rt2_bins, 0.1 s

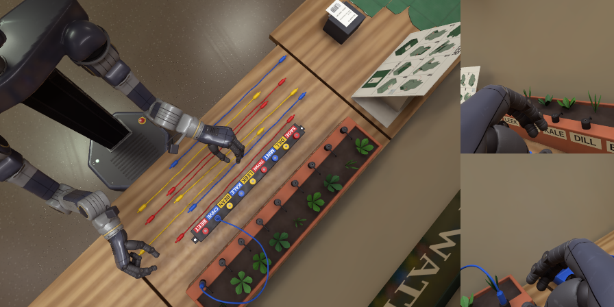R 641 -98 1061, 79 38 -48, 56 -77 30, 21, tips 16 29 124, 24 65 126, 6 65 125, -10 40 66, -21 39 60. L 593 285 1068, 66 -5 -75, -58 -67 -46, 21, tips 15 -29 124, 24 -65 125, 6 -65 125, -10 -40 66, -21 -39 59. Base. Camera 690 156 1932, -13 16 -98, 71 70 2

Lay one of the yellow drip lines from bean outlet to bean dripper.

0 128 127 128 128 128 128 199 128 128 128 128 128 128 128 128 128 128 128 128 128 128 128 128 127 128 128 128 128 199 128 128 128 128 128 128 128 128 128 128 128 128 128 128 128 128 130 128
